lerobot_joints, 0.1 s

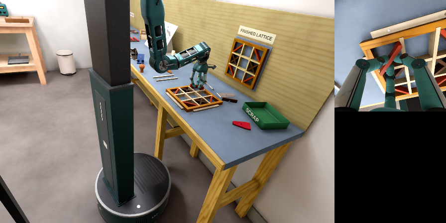R joints 11 5 105 25 -83 137, 440 -34 903, -5 -5 -100, -82 -56 7, 13, tips 0 -12 153, 14 8 154, -14 8 154. Torso joints 786. Base. Camera -420 -732 1393, 56 62 -55, 78 -62 10
{"j1.pos": 11.2, "j2.pos": 4.5, "j3.pos": 105.0, "j4.pos": 24.5, "j5.pos": -83.0, "j6.pos": 136.9, "grip.pos": 9, "thumb_x.pos": 0.0, "thumb_y.pos": -12.0, "thumb_z.pos": 153.2, "index_x.pos": 14.1, "index_y.pos": 8.1, "index_z.pos": 154.0, "middle_x.pos": -14.1, "middle_y.pos": 8.2, "middle_z.pos": 153.9, "t1.pos": 786.3, "forward.pos": 0.0, "left.pos": 0.0, "turn_left.pos": 0.0}

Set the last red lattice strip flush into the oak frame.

{"j1.pos": 11.2, "j2.pos": 4.3, "j3.pos": 104.2, "j4.pos": 24.8, "j5.pos": -81.9, "j6.pos": 136.4, "grip.pos": 0, "thumb_x.pos": 0.0, "thumb_y.pos": 2.4, "thumb_z.pos": 146.2, "index_x.pos": 1.8, "index_y.pos": 1.6, "index_z.pos": 147.5, "middle_x.pos": -2.3, "middle_y.pos": 1.6, "middle_z.pos": 147.9, "t1.pos": 786.3, "forward.pos": 0.0, "left.pos": 0.0, "turn_left.pos": 0.0}
